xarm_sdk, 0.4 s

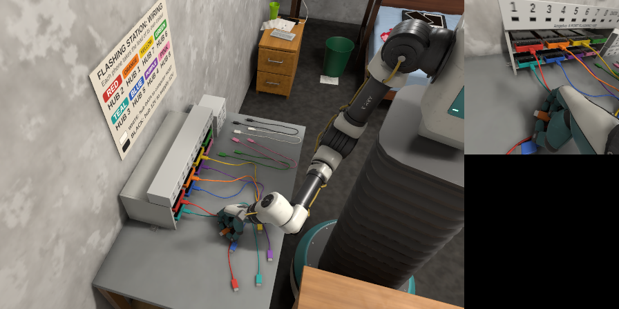R 413 -450 799, 49 -14 -86, -42 -90 -9, 11, tips 18 29 106, 18 66 108, 6 44 74, -10 40 66, -21 39 60. Base. Camera 830 -173 1768, -56 -33 -76, -52 86 0
arm.set_servo_cartesian([413.0, -450.4, 799.4, -174.0, -29.8, -27.9])
arm.set_gripper_position(96)
arm.move_thumb(17.5, 28.7, 106.2)
arm.move_index(17.6, 65.5, 108.0)
arm.move_middle(5.9, 43.5, 74.0)
arm.move_ring(-10.1, 40.5, 65.8)
arm.move_little(-21.2, 39.1, 59.6)
base.move(0.0, 0.0, 0.0)

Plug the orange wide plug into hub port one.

arm.set_servo_cartesian([412.9, -451.0, 794.1, -174.0, -29.8, -27.8])
arm.set_gripper_position(100)
arm.move_thumb(17.6, 27.8, 106.3)
arm.move_index(17.5, 64.8, 108.4)
arm.move_middle(5.7, 44.0, 73.7)
arm.move_ring(-10.2, 40.6, 65.8)
arm.move_little(-20.9, 39.0, 59.6)
